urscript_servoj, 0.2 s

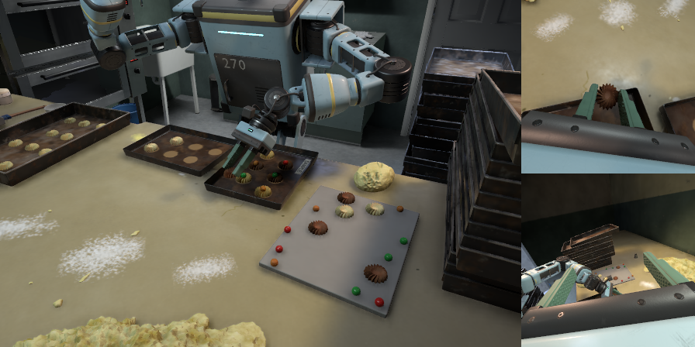R joints 93 35 -27 109 -80 59 -7, 470 -76 513, 27 96 -7, 96 -27 6, 110. L joints 93 56 -90 117 36 -49 -124, 558 198 83, 69 -29 -67, -40 -92 -2, 34. Torso joints 462. Base. Camera 1246 623 546, -77 -39 -51, -44 90 -1
servoj([1.6252, 0.6046, -0.4729, 1.9098, -1.3976, 1.0249, -0.1204]) # right
rq_move(0) # right
servoj([1.6307, 0.9773, -1.5772, 2.0416, 0.6370, -0.8468, -2.1647]) # left
rq_move(177) # left
set_torso([0.462])
set_base([0.000, 0.000, 0.0000])

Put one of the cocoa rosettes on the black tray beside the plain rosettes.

servoj([1.6215, 0.6053, -0.4726, 1.9101, -1.3970, 1.0242, -0.1224]) # right
servoj([1.6379, 0.8905, -1.6039, 2.0799, 0.6073, -0.8761, -2.1435]) # left
rq_move(181) # left
